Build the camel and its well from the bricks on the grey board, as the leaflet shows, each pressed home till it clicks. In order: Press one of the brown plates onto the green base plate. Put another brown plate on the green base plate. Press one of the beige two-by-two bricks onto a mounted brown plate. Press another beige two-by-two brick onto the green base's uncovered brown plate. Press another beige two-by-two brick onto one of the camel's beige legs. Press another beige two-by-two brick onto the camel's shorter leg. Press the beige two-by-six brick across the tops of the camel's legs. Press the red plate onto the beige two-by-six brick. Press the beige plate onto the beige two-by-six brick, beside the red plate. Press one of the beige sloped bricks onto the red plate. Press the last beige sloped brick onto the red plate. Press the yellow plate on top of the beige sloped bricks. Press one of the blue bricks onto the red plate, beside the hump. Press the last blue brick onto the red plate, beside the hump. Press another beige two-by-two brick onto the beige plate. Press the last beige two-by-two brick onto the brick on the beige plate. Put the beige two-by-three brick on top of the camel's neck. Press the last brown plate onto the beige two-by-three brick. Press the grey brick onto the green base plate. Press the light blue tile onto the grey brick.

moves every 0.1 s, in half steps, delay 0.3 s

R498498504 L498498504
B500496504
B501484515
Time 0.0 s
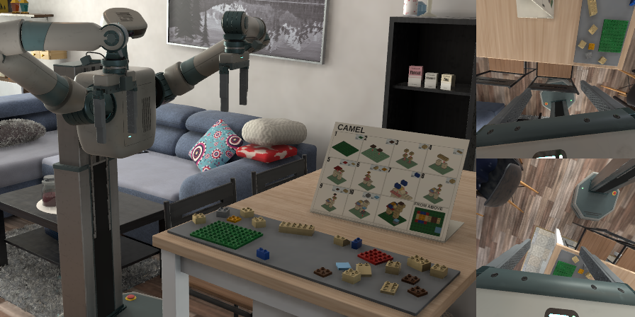C515 R420594662500600500543500590128e335530667 L499587744500600500457500410128e516535826

B502469528
B503456539
R496504490 L496500490 B504449546
B505448548
B504453543
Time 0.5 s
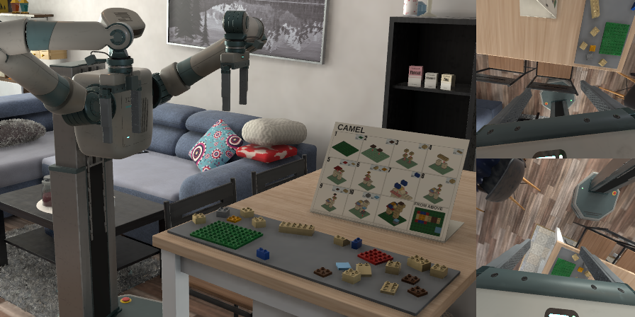C515 R425593658500600500538500592128e338530659 L499587743500600500462500407128e512535825

B503463534
B502477522
B500490511
B498490511
B496478521
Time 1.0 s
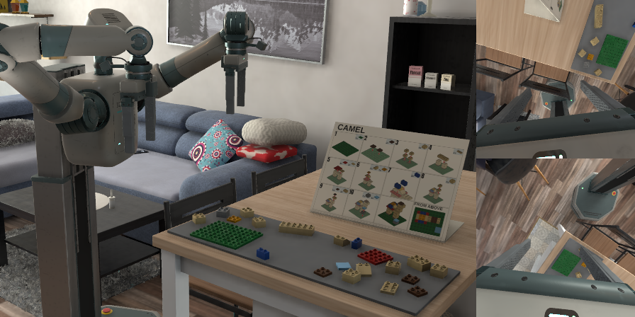C515 R439594640500600501524499597128e354529630 L500587736500600501476501403128e500535821

B494462535
B493452543
B493447547
B493449546
B494457540
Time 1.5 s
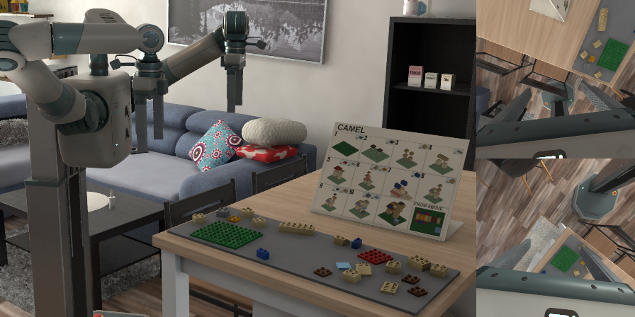C515 R446593637500600500515500599128e362530618 L499587738500600500485499401128e493535820

B496469529
B498484516
B499492509
B500486514
B500471528
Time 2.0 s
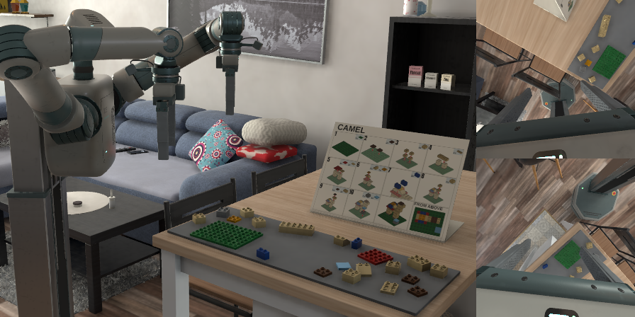C515 R458594625500600501502499600128e378529595 L496587732500600500498500400128e477535815

B500457540
B499449546
B500447547
B500452544
B500462535
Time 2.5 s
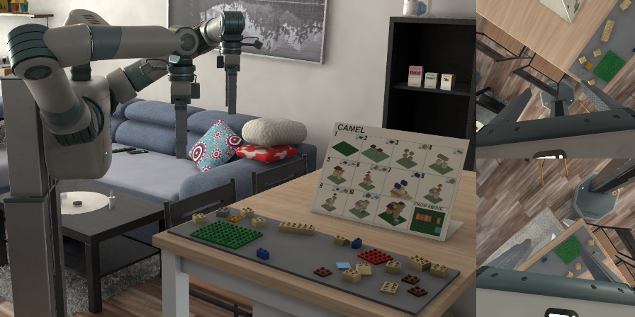C515 R468593622500600500492500600128e390530585 L496587732500600500508500400128e471535811

B500476523
B500489511
B498491511
B494479521
B491463535
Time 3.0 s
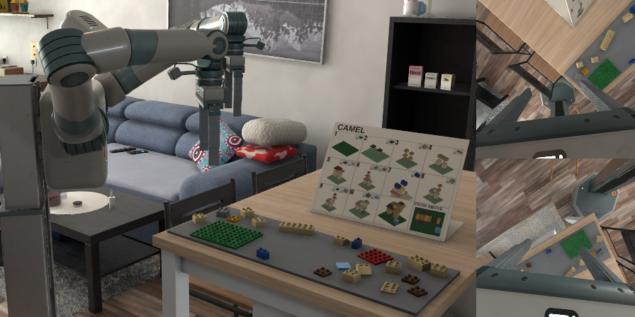C515 R484594614499600501480499598128e413529567 L498587727500600500520500402128e461535804

B489452543
B489448547
B489450546
B491457541
B493470530
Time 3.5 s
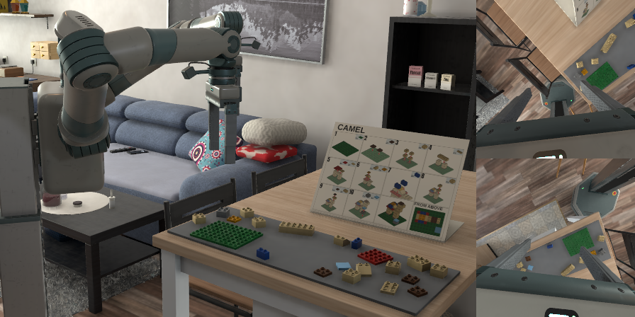C515 R493593611500600500469500595128e426530558 L494587725500600500531500405128e452535797

B497485515
hold
hold
hold
hold
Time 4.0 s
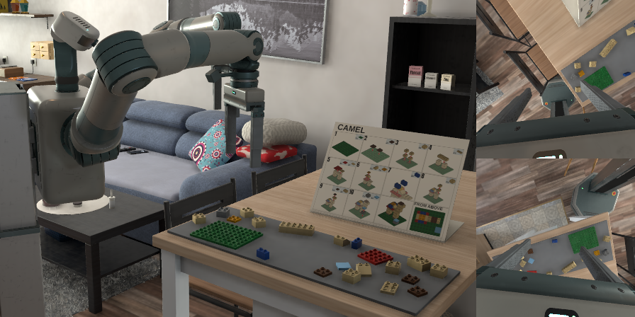C515 R504594608499600500459499591128e445529547 L493587721500600500541500409128e440535788

hold
hold
hold
hold
hold
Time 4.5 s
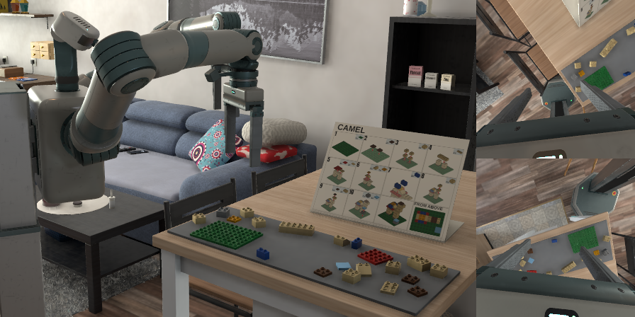C515 R504594608500600500459499591128e445530547 L493587721500600500541500409128e441535787

hold
hold
R510512496500516500460 L485498525500490500500
R522528493500532498460 L471498557500480500500
R541548488500544498460 L454498594500472498500
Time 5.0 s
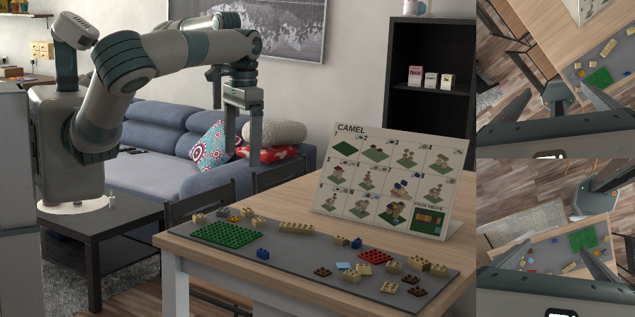C515 R503594608500600500459500591128e445530547 L493587722500600500541500409128e441535787

R553562486500548498460 L443498618500470500500e428504595
R565574481500550500476 L436498631500470500500e416506600
R569580477500550500500 L434498633500470500500e410510598
R573584473498550500500 L434500635500470500500e408516594
R573586473498550498500 L434500635500470500500e404520590
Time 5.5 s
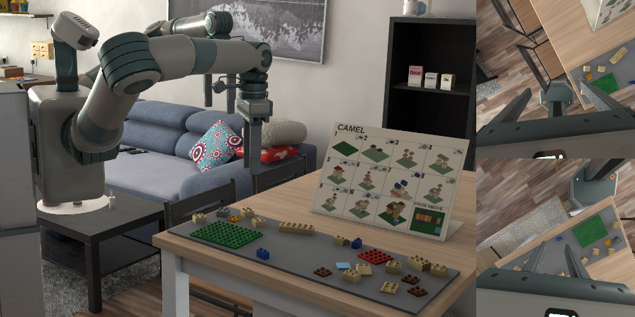C515 R511602606500600501482499598046e447530547 L486587736500600500554500416128e433535798

R573586475498550498500 L434498635500470502500e402522584
R573584477500550498500 L434498635500470502500e403526576
R575584477500550498500 L434498635500470502500e401528570
R575584475500550498500 L434500633500470500500e401530562
R575584475500548496500 L441500620502470500500
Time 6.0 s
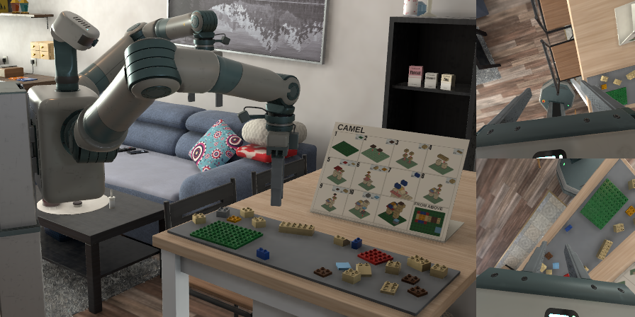C515 R526620601499600500518500598046e458533551 L473587764501600500571499429128e413538818

R573584477500548496500 L450500598502470500500
R571582477500550498500 L467498563
R569578477500550498500
R559566481498550498500 L494498510500496502500
R547552486498546498500
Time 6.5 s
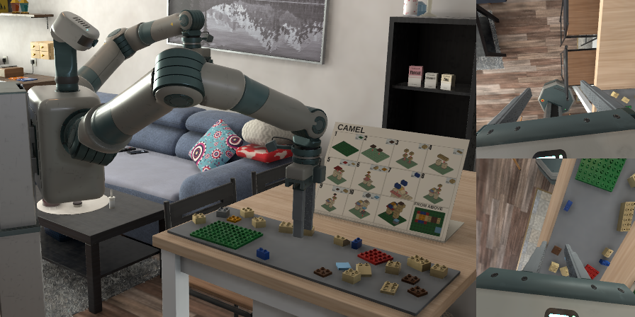C515 R540636596499600500548500588046e471538557 L463587787501600500583499444128e393544831

R528530491500534498500
hold
hold
hold
hold
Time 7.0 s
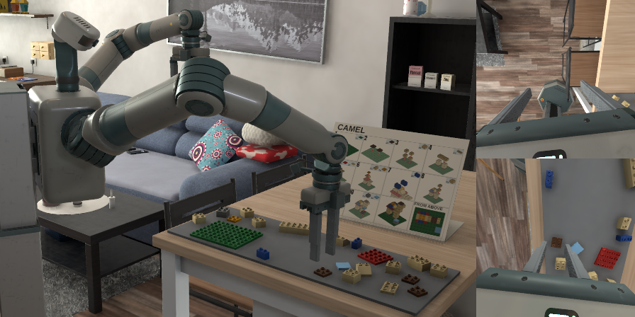C515 R552650592499600500575501566046e481543563 L461587791500600500586500449128e391545833

R498498502
hold
hold
R494496502 L494498502
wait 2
R496496502
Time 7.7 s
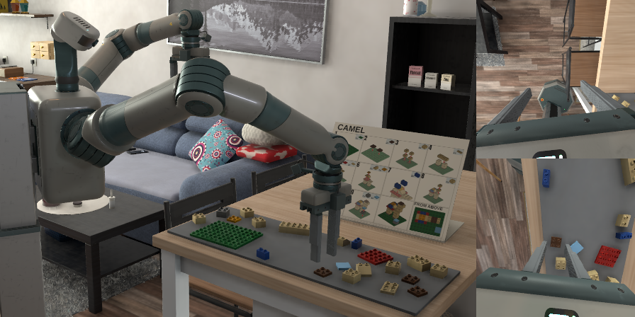C515 R552650592500600500576500565046e482544563 L461587791500600500586500449128e391544833

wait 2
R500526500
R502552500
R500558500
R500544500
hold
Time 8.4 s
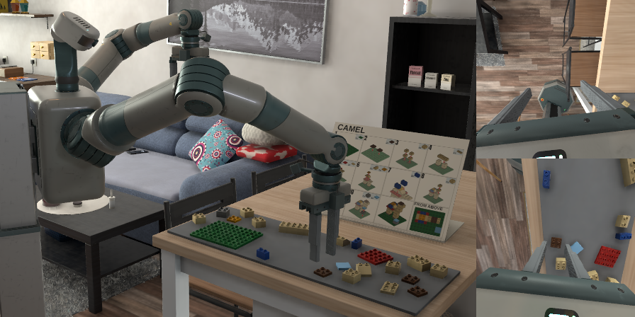C515 R552650592500600500576500565046e482544563 L461587791500600500586500449128e391545833

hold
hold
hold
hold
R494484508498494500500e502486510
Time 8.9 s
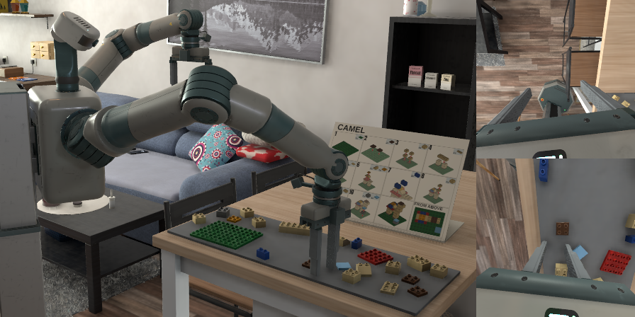C515 R553659592500600500576500565046e485548564 L461587791500600500586500449128e391545833

R487468519498488500500e497476512
R474462543498482500500e495468516
R463466562500482500500e495466518
R459478568500482500500
R463486560500484500500
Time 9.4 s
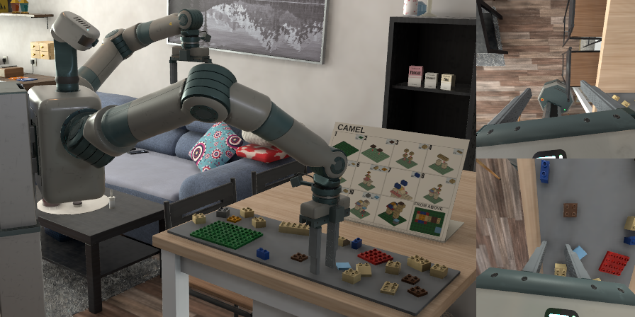C515 R552658593500600500575500566046e484546565 L461587791500600500586500449128e391544833

R474494539500488500500
hold
R494498506
hold
hold
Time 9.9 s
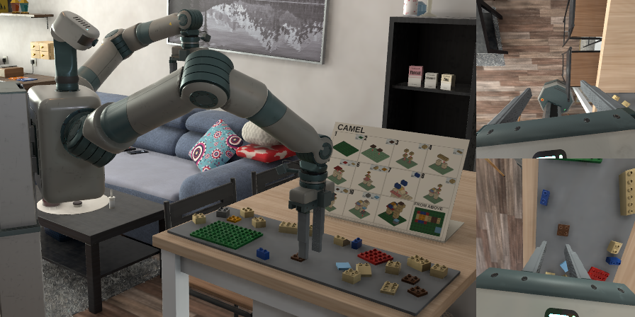C515 R546653605500600499566500575046e483540568 L461587791500600500586500449128e391544833

hold
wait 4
R491500512
R483504527
R474516543
R470526549
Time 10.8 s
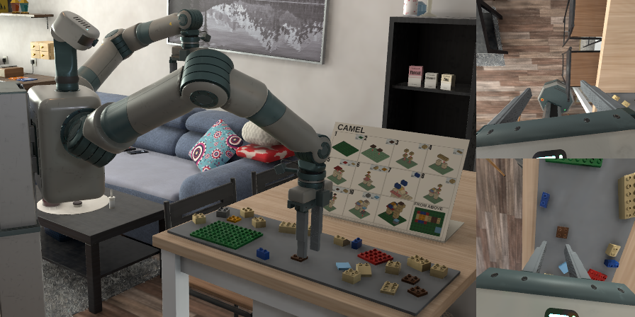C515 R545653606500600500565500576046e483540568 L461587791500600500586500449128e391544833

R476530537
R485526523
R494516508
R496506502
hold
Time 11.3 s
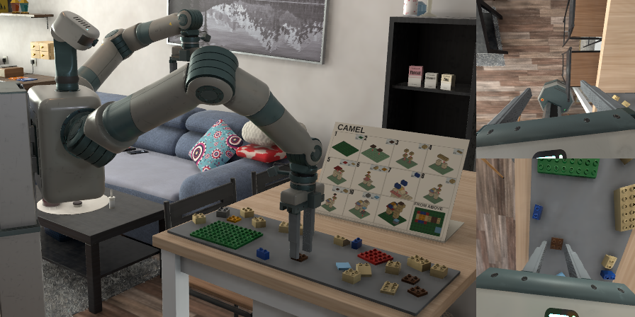C515 R541658613500600499565501576046e486539572 L461587791500600500586500449128e391544833

hold
hold
R498498502500500500460
R498496502502500500460
R492480506500498500468
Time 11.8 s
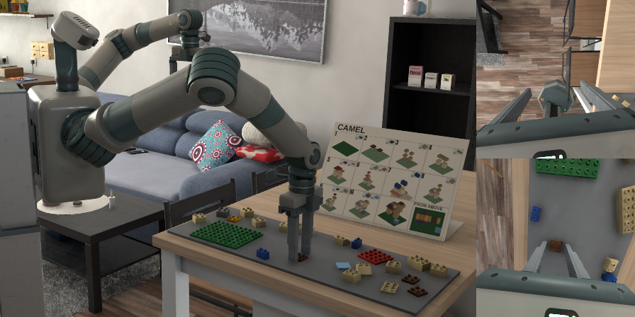C515 R541659614500600499565500576046e487539573 L461587791500600500586500449128e391544833

R481464513
R458458534
R436464555500498500500
R415476574
R402488584e498464536
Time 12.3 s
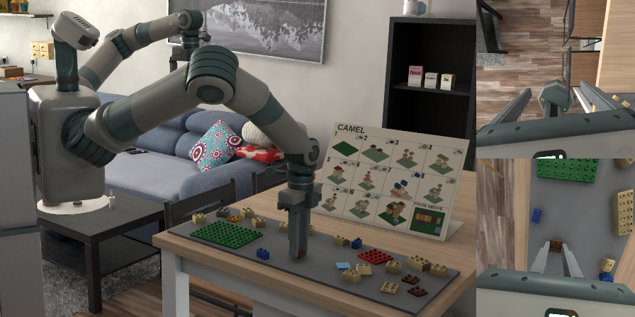C515 R539656615500600500565500576031e486538572 L461587791500600500586500449128e391544833

R398496590502498500500e505478532
R396500590502496500500e513498523
R396502590e521512517
R396502590e529518523
R396502590502498502500e535522532
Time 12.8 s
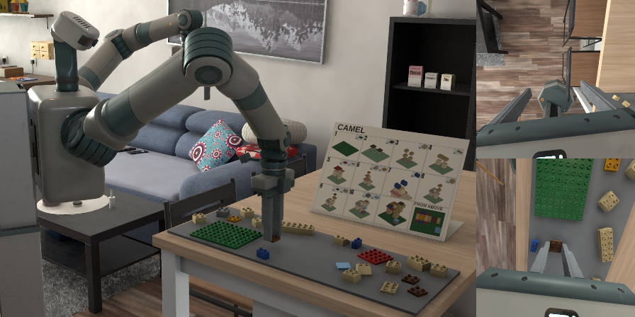C515 R522653631501600499564500577031e484530578 L461587791500600500586500449128e391544833

R396500590e540526540
R398500588502496502500e544526548
R404500584e546528552
R419502570e542524556
R434502555502498500500e536526548
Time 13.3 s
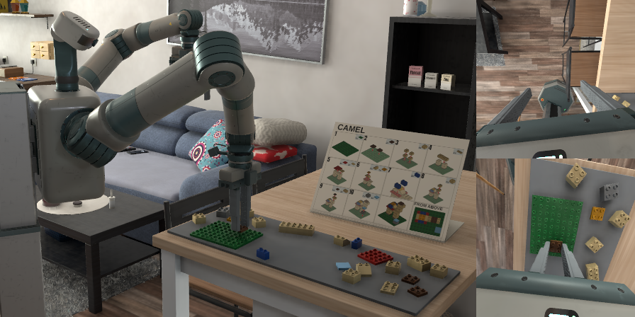C515 R501653650501600499562500578031e489532584 L461587791500600500586500449128e391544833

R458506534e529528527
R477510517e522532511
Re514526501
hold
hold
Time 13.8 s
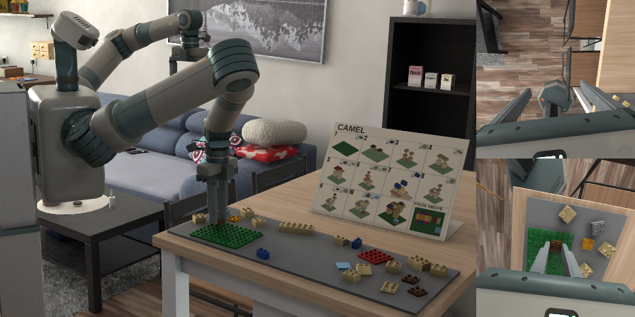C515 R487654662501600500561500579031e497536594 L461587791500600500586500449128e391544833

hold
R498504500
R498508498
R498510498
R498510498
R498512498
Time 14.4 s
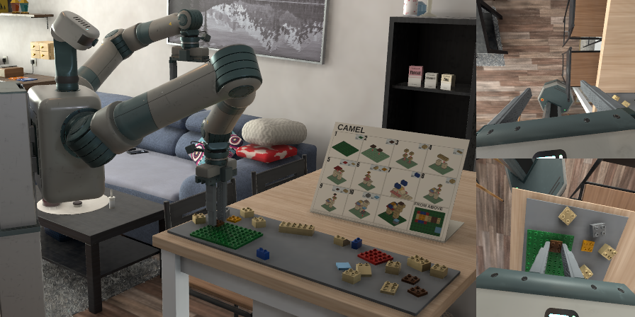C515 R487655663500600500561500579031e498539594 L460587791500600500586500449128e391544833

R498516498
R498518496
R498522494
R498518494
hold
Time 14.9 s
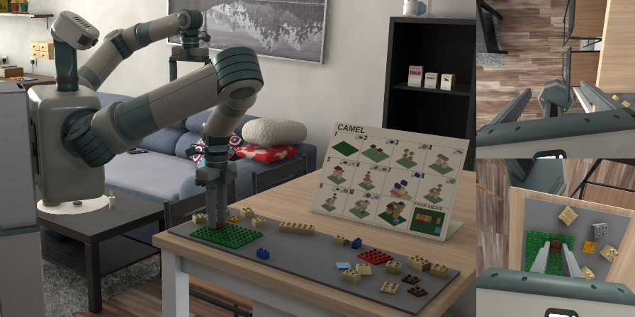C515 R487657662501600500561499579031e499540594 L460587791500600500586500449128e391544833

R498510496
R498502498
hold
R498500498
hold
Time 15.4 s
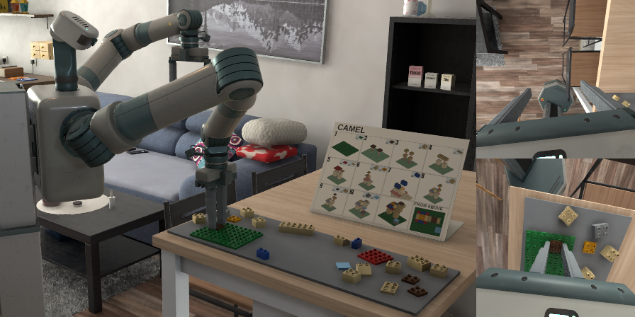C515 R487658662501600500561499579031e500541594 L460587791500600499586500449128e391544833

hold
hold
R498500498500500500513
hold
hold
R498500500
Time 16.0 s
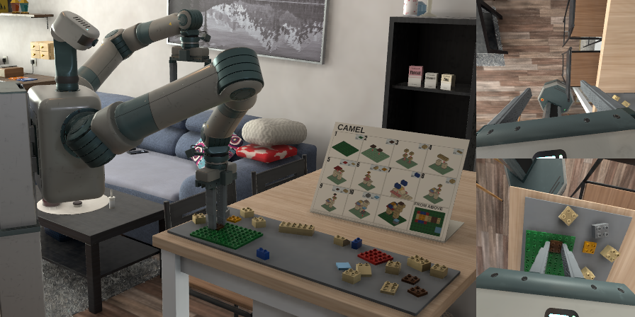C515 R487658662500600500561500579031e500541594 L461587791500600500586500449128e391544833

R504492494500508502500
R515478487504522504500
R537468470506536506500
R560468449510544508500
R583474430510548508500
R598484418512548509500e448558374
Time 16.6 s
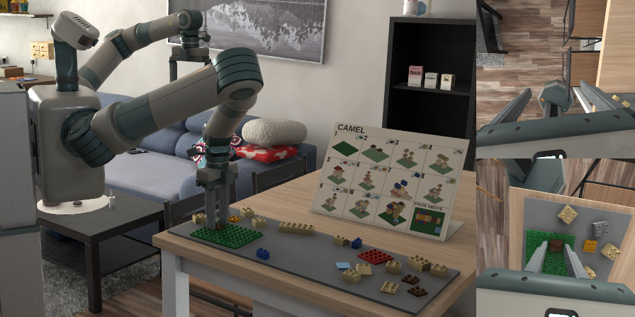C515 R488657662499600500564500577044e499541592 L461587791500600500586500449128e391544833

R606490415512548507500e449564386
R608494411510548506500e452566400
R608494411510548504500
R610492411510550504500
R610492413512550503500
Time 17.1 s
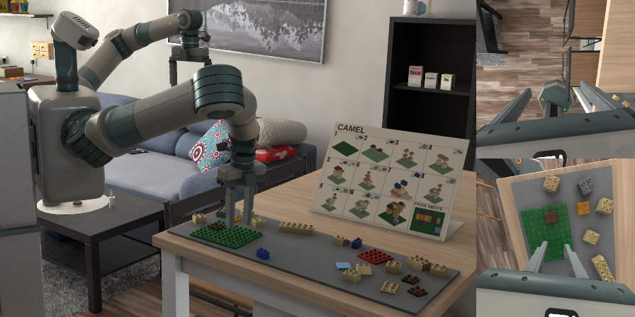C515 R504652649495599509585500552044e488549568 L461587791500600500586500449128e391545833

R612492411512548501500
R612492413512548501500
R612492411510548500500
R612492411510550498500
R614492413510548496500
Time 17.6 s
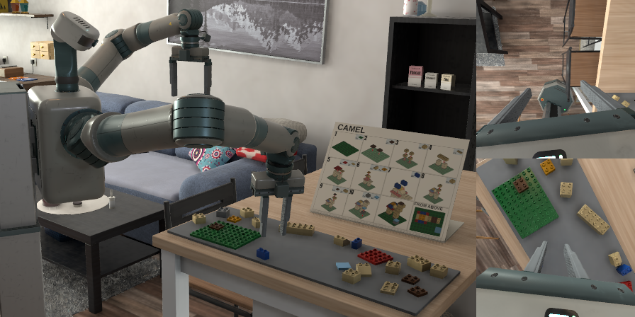C515 R527651630496598520598500520044e479560553 L461587791500600500586500449128e391545833

R614492413512548497500e502520496
R614492411512548497500e510514504
R614492411512550495500e518512511
R614490411510550494500e523504519
R616488413510548492500e529504525
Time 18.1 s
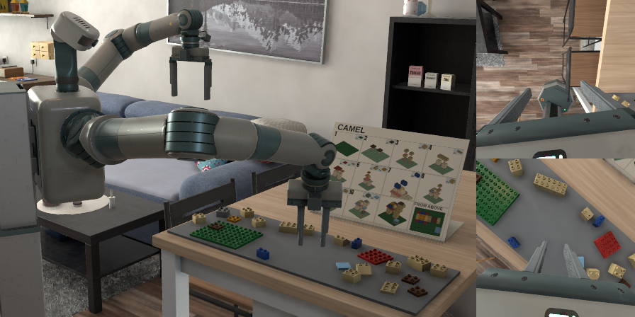C515 R550650612504596529599501486044e477565549 L461587791500600500586500449128e391545833

R616488411510548492500e537506532
R616490411508548490500e540510536
R618490411508550490500e550512546
R614494411508550490500e556510556
R612498415509550488500e563516563
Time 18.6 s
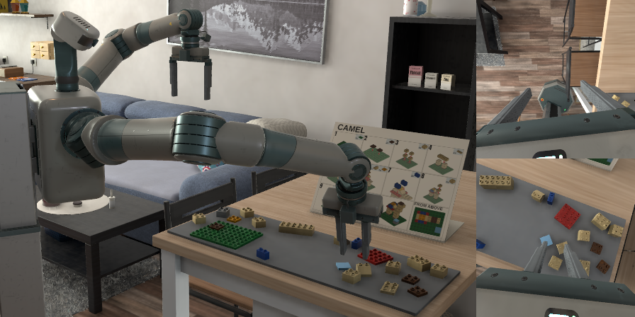C515 R574649593517593534588501453044e481568552 L461587791500600500586500449128e391544833

R599508426507548488500e551518560
R579520441507548486500e540518542
R552522462505540488500e523516521
R527516479502526492500
hold
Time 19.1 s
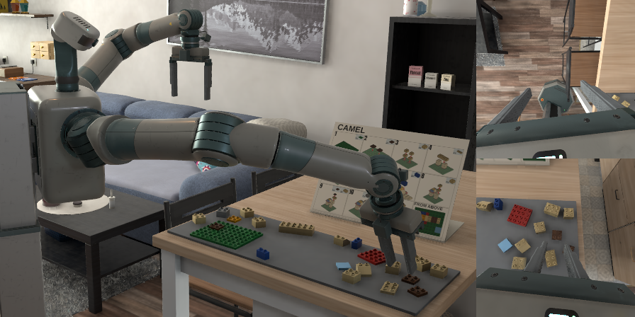C515 R597648574533589531567501425044e491570562 L461587791500600500586500449128e391544833

hold
hold
hold
hold
hold
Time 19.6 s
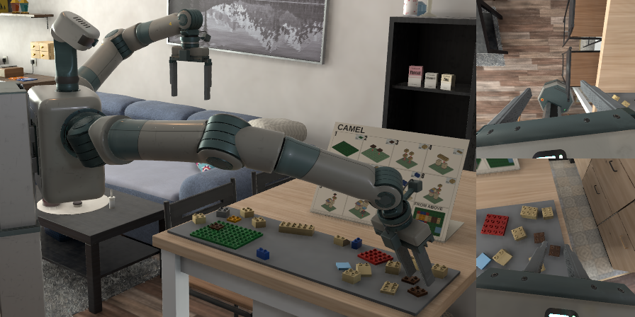C515 R604652569543587526552500415044e494572564 L461587791500600500586500449128e390544833

R496496504
hold
R496494504
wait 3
R496516500
R498532500e517512519
R498540500e521508527
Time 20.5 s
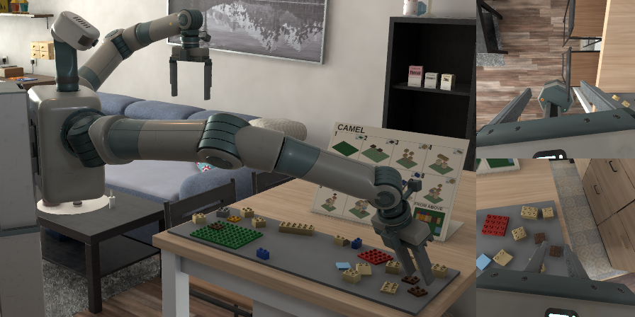C515 R604652570543587526552500415044e493572564 L461587791500600500586500449128e391544833

R500532500e523502531
Re515500523
hold
R496498500
hold
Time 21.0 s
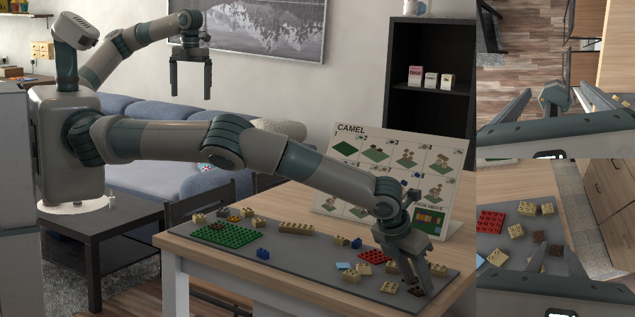C515 R605658569543587526552500415044e496573567 L461587791500600500586500449128e391544833

hold
hold
R496484502
R496470502500502500500
R496458502
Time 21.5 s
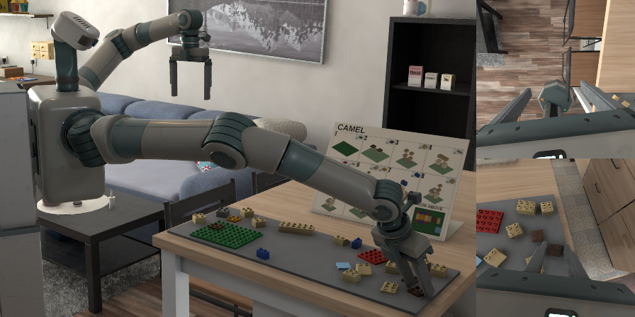C515 R605659569543587526552500415044e496572568 L461587791500600500586500449128e391544833

R496456500
R496468500
hold
hold
hold
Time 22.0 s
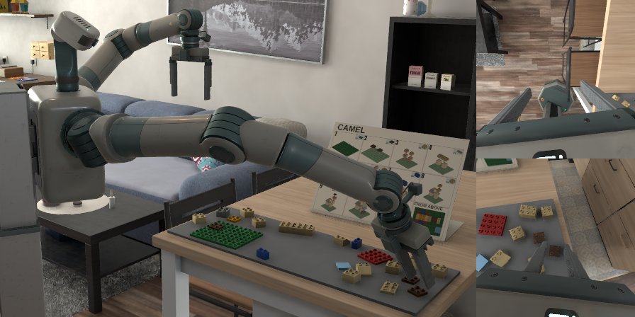C515 R605653569543587526551500414044e495569568 L461587791500600500586500449128e391544833

R496514502
R496530502
R496538502
R498530502
R496516502
R496506500
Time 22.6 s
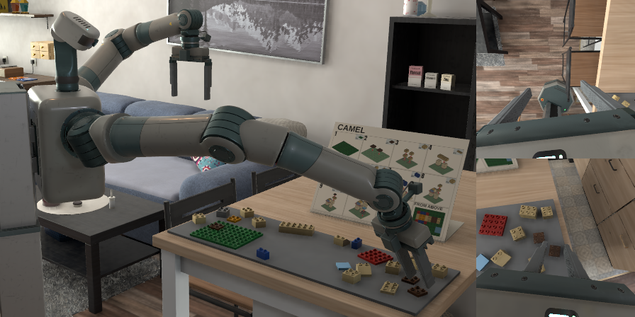C515 R605653569543587526552500414044e496570568 L461587791500600500586500449128e391544833

hold
hold
hold
R496496502500498500460
R496496502500498500460
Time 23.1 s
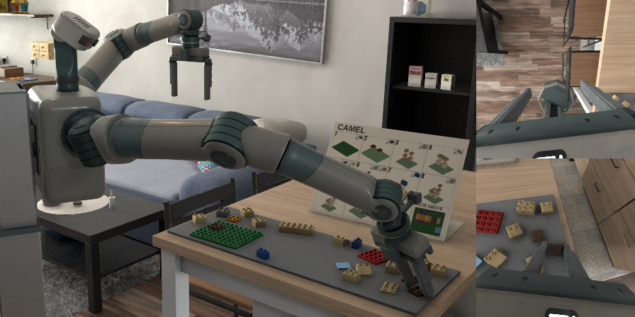C515 R605659569543587526551500414044e496572568 L461587791500600500586500449128e391544833

R496496502500500500469
hold
R496492502
R492476504
R484456507
R463442514
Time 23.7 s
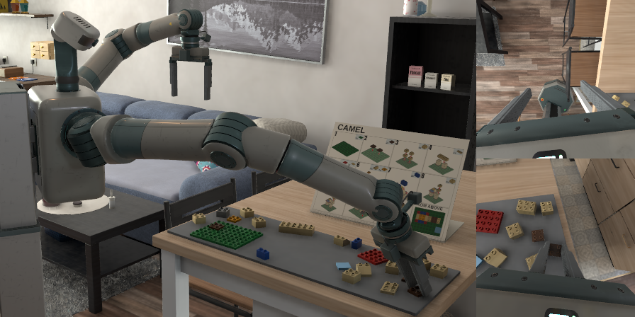C515 R605659569543587526552500414031e496572568 L461587791500600500586500449128e391544833

R443438524
R421446531
R406462536
R396476539
R388486545e426440457
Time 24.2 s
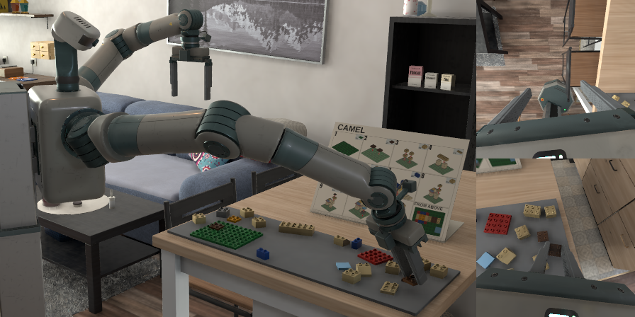C515 R601651571543587526552500414031e491564564 L461587791500600500586500449128e391544833

R380492549
R376494551
R374496550
R374504550
R386524545
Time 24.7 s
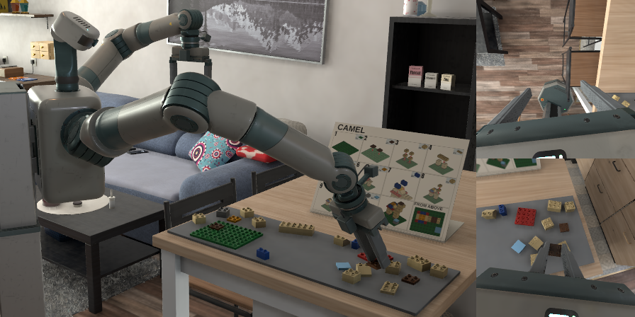C515 R580646579543586526551500414031e475549554 L461587791500600500586500449128e391545833

R414554534
R447572520
R476562509
R490540502
hold
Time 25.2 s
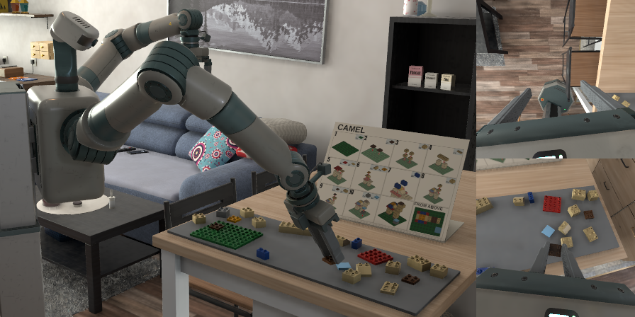C515 R557650589543586526552500414031e466535555 L460587791500600500586500449128e391544833

R496502502
hold
hold
hold
hold
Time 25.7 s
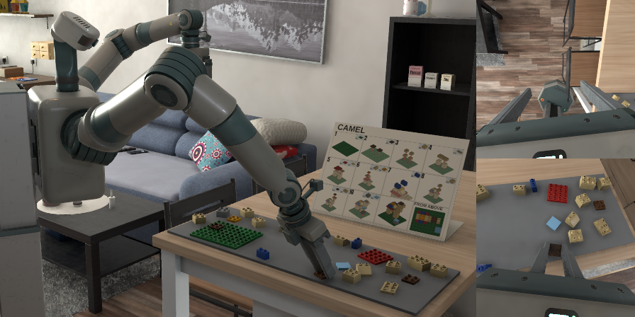C515 R554658590543587526552500414031e469538555 L461587791500600500586500449128e391544833

hold
hold
R498498498
hold
hold
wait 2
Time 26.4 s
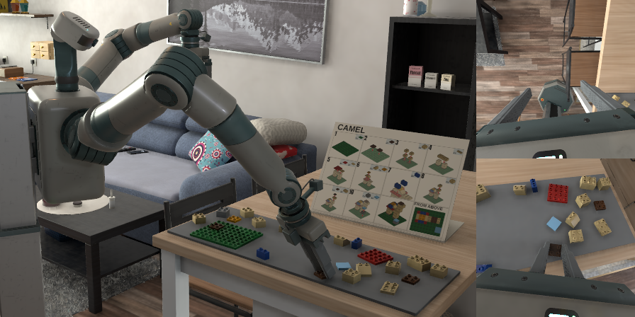C515 R554658590543587526552500414031e469538555 L461587791500600500586500449128e391544833

R496496502500500500516
hold
hold
R498498500
R498496500496500504500
R496494498489500516500
